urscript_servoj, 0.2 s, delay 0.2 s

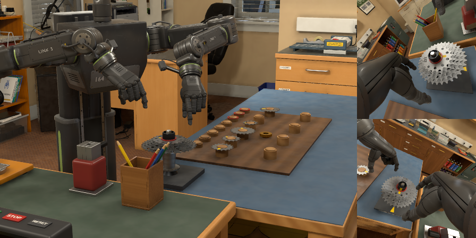R joints 90 61 -76 105 89 -63 35, 543 -201 214, -9 29 -95, 96 28 0, 42, tips 13 2 106, 13 76 106, 5 37 62, -8 34 55, -18 33 50. L joints 101 17 -100 86 75 -55 50, 584 -51 156, -2 -6 -100, -89 47 0, 46, tips 13 1 105, 12 -79 105, 5 -36 62, -8 -34 55, -17 -33 50. Torso joints 706. Base. Camera 1765 -993 557, -76 59 -26, 61 79 -1
servoj([1.5623, 1.0669, -1.3215, 1.8354, 1.5482, -1.1080, 0.6039]) # right
rq_move(121) # right
set_thumb([0.013, 0.002, 0.106]) # right
set_index([0.013, 0.076, 0.106]) # right
set_middle([0.005, 0.037, 0.062]) # right
set_ring([-0.008, 0.034, 0.055]) # right
set_little([-0.018, 0.033, 0.050]) # right
servoj([1.7564, 0.3006, -1.7430, 1.5023, 1.3124, -0.9559, 0.8764]) # left
rq_move(110) # left
set_thumb([0.013, 0.001, 0.105]) # left
set_index([0.012, -0.079, 0.105]) # left
set_middle([0.005, -0.036, 0.062]) # left
set_ring([-0.008, -0.034, 0.055]) # left
set_little([-0.017, -0.033, 0.050]) # left
set_torso([0.706])
set_base([0.000, 0.000, 0.0000])

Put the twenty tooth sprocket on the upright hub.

servoj([1.5345, 0.8529, -1.3986, 2.0104, 1.1844, -1.1359, 1.1675]) # right
rq_move(116) # right
set_thumb([0.013, 0.000, 0.105]) # right
set_index([0.013, 0.080, 0.106]) # right
set_middle([0.005, 0.037, 0.063]) # right
set_ring([-0.008, 0.034, 0.056]) # right
servoj([1.7171, 0.6185, -1.7526, 1.7291, 1.3710, -0.8498, 0.7288]) # left
rq_move(109) # left
set_thumb([0.012, 0.001, 0.105]) # left
set_torso([0.705])
